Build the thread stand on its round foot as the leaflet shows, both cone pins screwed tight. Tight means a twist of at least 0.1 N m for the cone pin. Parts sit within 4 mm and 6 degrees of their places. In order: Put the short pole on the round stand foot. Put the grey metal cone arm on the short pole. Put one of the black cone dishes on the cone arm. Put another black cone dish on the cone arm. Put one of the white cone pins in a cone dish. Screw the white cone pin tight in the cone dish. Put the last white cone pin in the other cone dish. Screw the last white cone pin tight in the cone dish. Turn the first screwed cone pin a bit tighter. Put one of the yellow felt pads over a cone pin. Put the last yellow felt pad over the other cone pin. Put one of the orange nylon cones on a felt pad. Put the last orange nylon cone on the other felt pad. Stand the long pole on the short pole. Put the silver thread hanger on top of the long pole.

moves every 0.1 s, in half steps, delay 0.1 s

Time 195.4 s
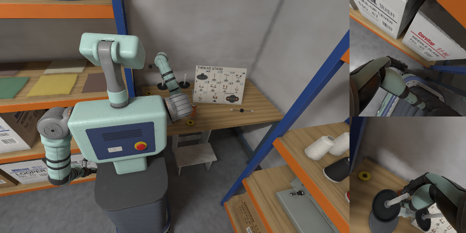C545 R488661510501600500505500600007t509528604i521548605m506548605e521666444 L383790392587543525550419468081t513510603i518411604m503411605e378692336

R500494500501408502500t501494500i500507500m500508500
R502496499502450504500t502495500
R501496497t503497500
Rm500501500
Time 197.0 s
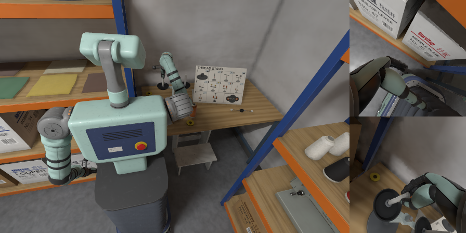C545 R488661510499600499499501600004t510532604i520549605m505548605e525665444 L383790392587543525550419468081t513510603i518411604m503411605e378692336

R500496500501604497500
R500496500501604497500
R498498496499586498500t509516494i498493497
R498500492498546496500
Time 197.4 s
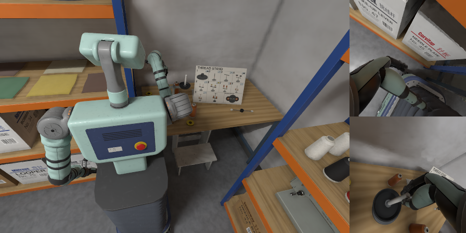C545 R488661511498600500571501571001t507533603i521547605m505548605e497665443 L383790392587543525550419468081t513510603i518411604m503411605e378692336

Rt513516494m499491495
hold
hold
Rt514515494i497492497m499491495
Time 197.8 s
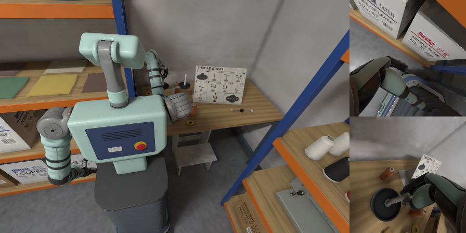C545 R488661510500600500583500555000t506534603i521547605m505547605e489663442 L383790392587543525550419468081t513510603i518411604m503411605e378692336

hold
Rt515515494
R504498498
hold
hold
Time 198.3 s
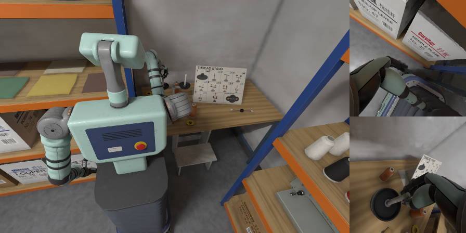C545 R488661510500600500583500556000t507534603i521547605m504546604e489663442 L383790392587543525550419468081t513510603i518411604m503411605e378692336

R504498498500458500500t511513495i498492497m500494497e534518497
R504498498500414500500t506505499i499497499m500498499
R505496497500398500500t499500500i499500500m500501500
R505496497501396502500t498499499i499500499m500502500e614514509
